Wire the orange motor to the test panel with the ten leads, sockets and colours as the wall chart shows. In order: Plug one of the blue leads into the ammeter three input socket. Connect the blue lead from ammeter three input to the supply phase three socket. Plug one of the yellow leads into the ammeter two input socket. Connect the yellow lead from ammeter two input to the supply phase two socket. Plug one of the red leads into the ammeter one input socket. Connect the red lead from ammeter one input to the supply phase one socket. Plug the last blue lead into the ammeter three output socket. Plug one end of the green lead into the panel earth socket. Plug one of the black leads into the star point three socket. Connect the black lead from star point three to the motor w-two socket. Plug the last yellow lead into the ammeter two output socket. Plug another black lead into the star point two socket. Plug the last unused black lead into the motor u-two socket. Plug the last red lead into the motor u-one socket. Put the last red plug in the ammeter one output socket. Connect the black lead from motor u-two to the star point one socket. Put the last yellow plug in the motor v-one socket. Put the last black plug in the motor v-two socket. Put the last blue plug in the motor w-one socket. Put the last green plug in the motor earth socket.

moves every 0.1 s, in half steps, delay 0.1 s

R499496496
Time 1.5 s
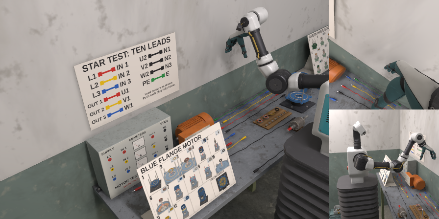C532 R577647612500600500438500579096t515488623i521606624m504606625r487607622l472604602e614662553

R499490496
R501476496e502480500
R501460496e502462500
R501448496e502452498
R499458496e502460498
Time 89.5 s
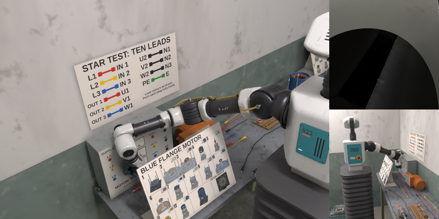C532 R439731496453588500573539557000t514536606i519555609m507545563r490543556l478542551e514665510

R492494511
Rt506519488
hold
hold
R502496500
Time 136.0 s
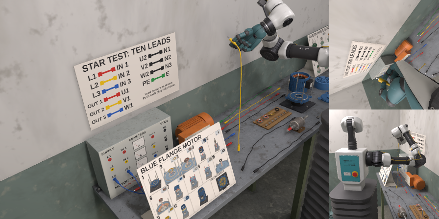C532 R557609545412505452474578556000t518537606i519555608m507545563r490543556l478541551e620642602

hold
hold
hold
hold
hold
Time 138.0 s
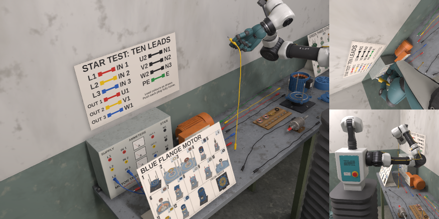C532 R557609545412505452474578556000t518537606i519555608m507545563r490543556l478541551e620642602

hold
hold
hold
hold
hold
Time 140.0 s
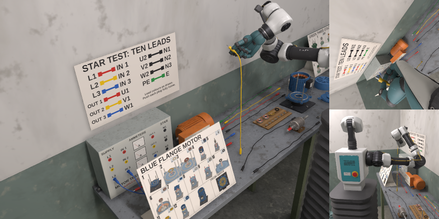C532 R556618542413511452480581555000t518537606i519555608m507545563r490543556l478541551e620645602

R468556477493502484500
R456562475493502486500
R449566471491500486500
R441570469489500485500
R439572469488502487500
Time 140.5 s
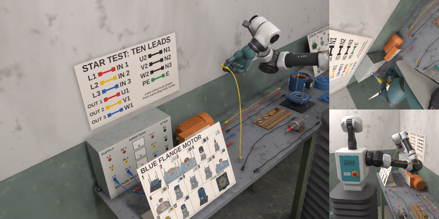C532 R547634537415519451491586550000t518537606i519555608m507545563r490543556l478541551e616657594

R435578468488504487500
R437578471491504486500
R438580473491504486500
R440582475490506488500
R443584480492506488500
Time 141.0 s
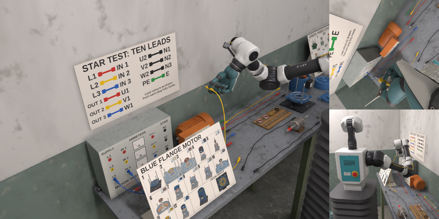C532 R530655530416525451503591541000t518537606i519555608m507545563r490543556l478541551e612672579

R446586483494506489500
R449590488495506487500
R455592489495508487500
R461594492496508489500
R466594495498506489500
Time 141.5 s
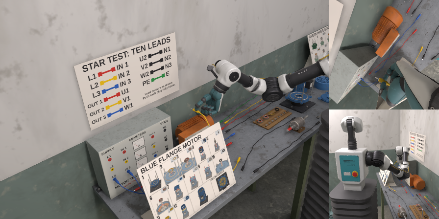C532 R515680526417532454516592535000t518537606i519555608m507545563r490543556l478541551e611680566

R471590500498506489500
R477582501498506489500
R482570500500506492500
R486558499499504494500
R490548500499504496500
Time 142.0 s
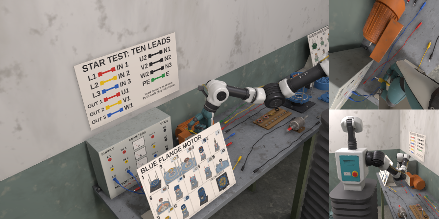C532 R507704526418539458527591532000t518537606i519555608m507545563r490543556l478541551e612684559

R494536499501504496500
R498524500
R500512500500502498500
hold
R502498498500500500500
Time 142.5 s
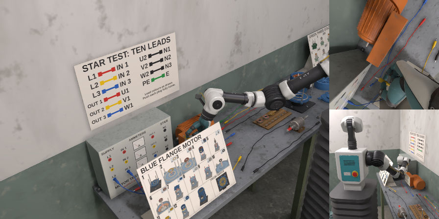C532 R505714526418542460531590531000t518537606i519555608m507545563r490543556l478541551e611684557

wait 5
R504494501
hold
R504496501
hold
hold
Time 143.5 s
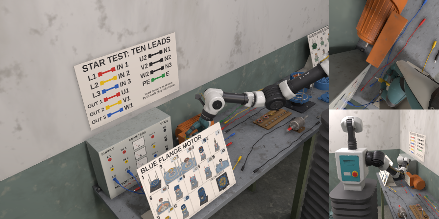C532 R505714526419542460531590531000t518537606i519555608m507545563r490543556l478541551e611684557

hold
R505496503
R508496510 B501500503
R510496518500502500500 B503501506
R513496525500504500500 B505501508
R518496532500506500500 B507502511
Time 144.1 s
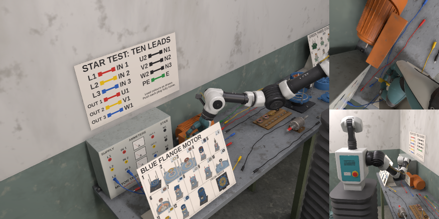C532 R505714527419542460531590531000t518537606i519555608m507545563r490543556l478541551e611685558

R522496541500506500500 B508502514
R524498550500506500500 B509502516
R529496557500508500500 B510503518
R532496564500508500500 B511503520
R533496566500508500500 B512503521
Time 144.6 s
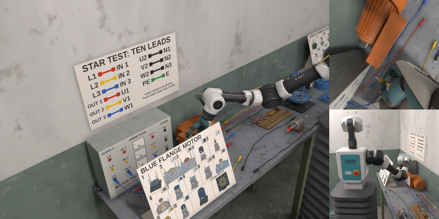C532 R505714526418542460531590531000t518537606i519555608m507545563r490543556l478541551e609685562

R537496571500508500500 B513503522
R536498573500510500500 B513504523
R536496573500510500500 B513504523
R536496573500508500500 B513503523
R537496571500508500500 B512503523
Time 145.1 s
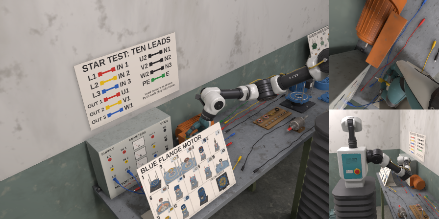C532 R505714526418542460531590531000t518536606i519555608m507545563r490543556l478541551e606681570

R535498570500508500500 B512503522
R533496566500508500500 B512503521
R531496559500508500500 B511503519
R528496555500508500500 B510503518
R525496548500506500500 B508503515
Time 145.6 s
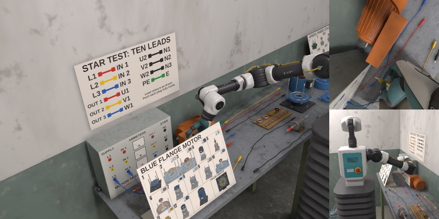C532 R505714526418542460531590531000t518537606i519555608m507545563r490543556l478541551e601667579

R520496541500504500500 B507502513
R518496532500504500500 B506501510
R514496523 B505501508
R509498514 B503501505
R505496505
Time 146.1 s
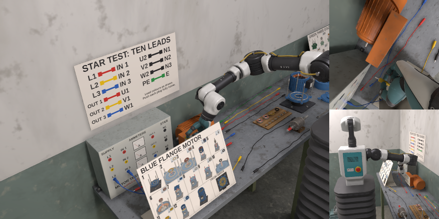C532 R505714526419542460531590531000t518537606i519555608m507545563r490543556l478541551e595649581

hold
hold
hold
hold
hold
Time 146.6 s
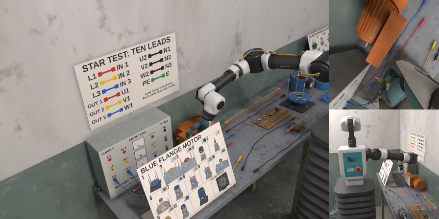C532 R505713526419542459531590531000t518537606i519555608m507545563r490543556l478541551e594646581

hold
B503501499
B509502498
B515504496
B521506495
B527507494
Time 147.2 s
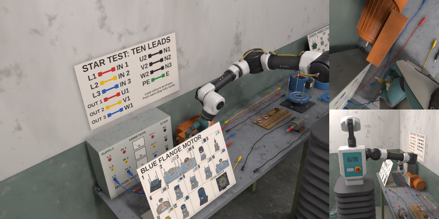C532 R504713525418541460531590531000t518537606i519555608m507545563r490543556l478541551e593647579

B533508493
B538509491
B542511490
B545511489
B549512488
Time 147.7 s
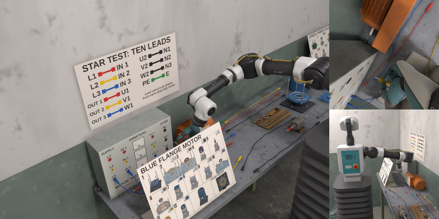C532 R492713515417542462532590530000t518537606i519555608m507545563r490543556l478541551e583647567

B550513488
B551513488
B552513488
B551513488
B551513488
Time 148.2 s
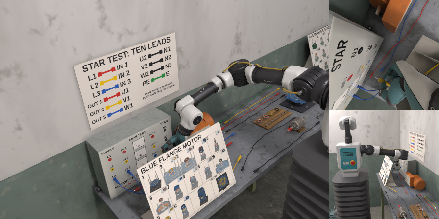C532 R476713502416542466533590529000t518537606i519555608m507545563r490543556l478541551e569646550

B548512489
B545511489
B542511490
B539510491
B534509492
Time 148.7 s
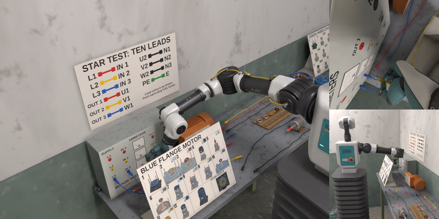C532 R459714491414542470534590527000t518537606i519555608m507545563r490543556l478541551e555646535

B529507493
B523505494
B517504496
B510503498
hold
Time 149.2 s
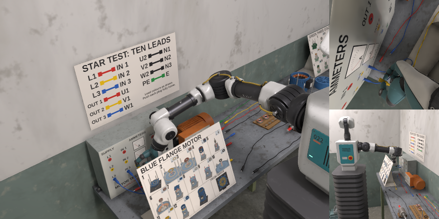C532 R450714484414542472535590526000t518537606i519555608m507545563r490543556l478541551e546646526

hold
hold
hold
hold
hold
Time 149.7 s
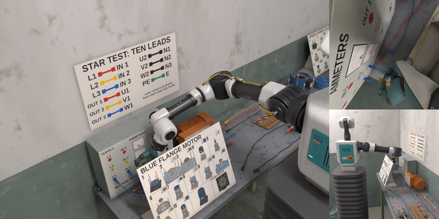C532 R450713484414542472535590526000t518537606i519555608m507545563r490543556l478541551e546646525

R487502505504498501500
R476506516506496499500
R474508519506496499500
R478506516506496501500
R482504510
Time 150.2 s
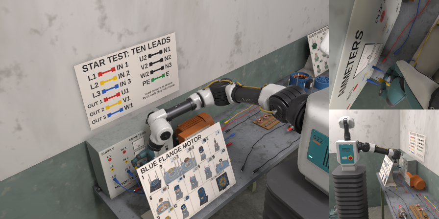C532 R446715487414543471535589530000t518537606i519555608m507545563r490543556l478541551e546654523

R486502507504498501500
R491500504
R496500501
R500498500
hold
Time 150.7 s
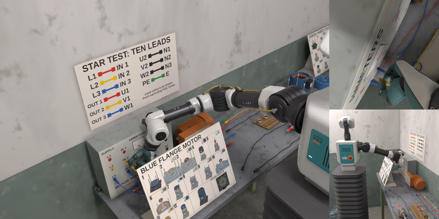C532 R442716489415543471534588533000t518537606i519555608m507545563r490543556l478541551e546659521

hold
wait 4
R500498498
hold
hold
hold
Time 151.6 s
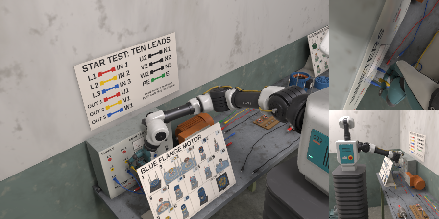C532 R442717489415543471534588533000t518537606i519555608m507545563r490543556l478541551e546660521

R500496500
R502494502
R499494504
R497496505
R494498507
R497498505t500517491i505480481
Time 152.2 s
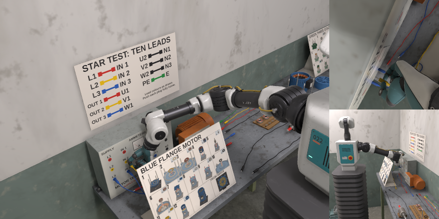C532 R442716491415543471534588533000t518537606i519555608m507545563r490543556l478541551e546659521

R497496504
R497496505
R497496505
R499496504502500500500
hold
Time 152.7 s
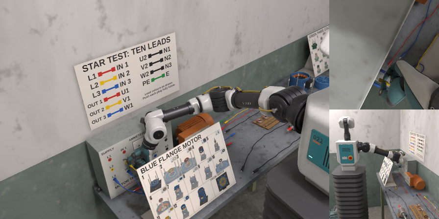C532 R440717492415543471534588533000t518536607i519555608m507545563r490543556l478541551e545660521

hold
hold
hold
hold
R497494505
R492492511
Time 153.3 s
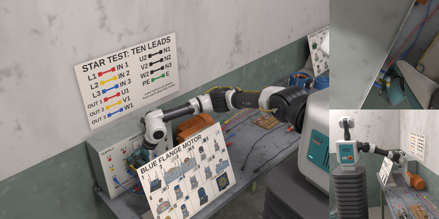C532 R440717492415544471534588533000t518536607i519555608m507545563r490543556l478541551e545660521

R489492514500500498500
R489492514498500498500
R489492516498502500500t503518491
R486492518498502500500
R487492516498502500500
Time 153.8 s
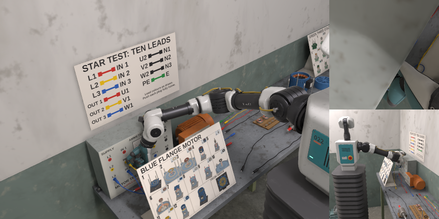C532 R439716494416545470535588531000t515537606i519556608m507545563r490543556l478541551e544661520

R489494512498502498500
R494492511500502500500
Rt506520487i504481487
hold
hold
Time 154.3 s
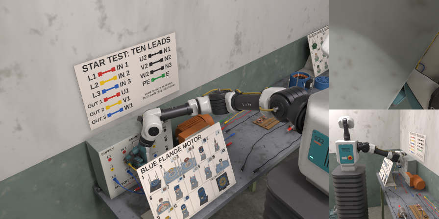C532 R438716495416545471537588529000t514537606i519556608m507545563r490543556l478541551e544662519

hold
R500496500
R506498491
R506498489
hold
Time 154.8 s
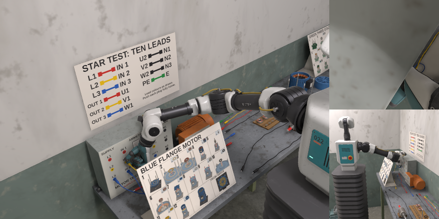C532 R438716495415545472537588530000t514537606i519555609m507545563r490543556l478541551e544662519

hold
R500496502
R494496507
R492494509
R492494509t505519487i504481485
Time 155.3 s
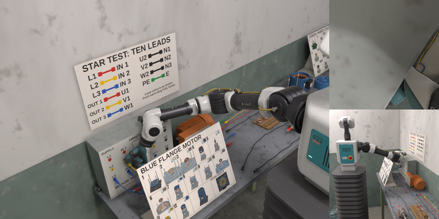C532 R438716495416545471537588530000t515537606i519555609m507545563r490543556l478541551e544662519

R495496505
R498498502t504515491i503485489
R500498500t501505498i501494497
R502498498t500499500i500501500
R507494493t500497500i499504500
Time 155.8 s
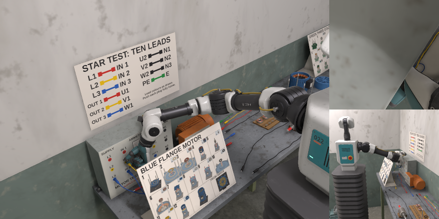C532 R438716495415545471537588529000t515537606i519555609m507545563r490543556l478541551e544662519

R515492489t500495500i499506500
R522488482t501491500i498511499m500499505r500498504l500500503
R529484477t502494500i499507499m500498507l500499503
R532482474t502497500m500499508r500498507l501498506
R530484475t502501500m500500506r500500504l500499504
